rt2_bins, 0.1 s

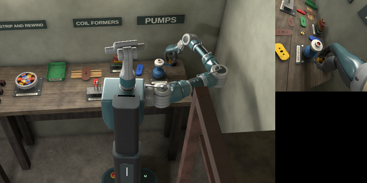R 543 -249 139, -1 -1 -100, 46 89 -1, 18, tips 14 30 124, 24 63 125, 7 64 125, -10 40 59, -21 39 53. Base. Camera -1061 -72 1545, 69 1 -73, 3 -100 1

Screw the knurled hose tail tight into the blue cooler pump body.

0 128 128 128 128 128 96 245 128 126 129 129 129 129 128 128 128 128 128 128 128 128 128 128 128 128
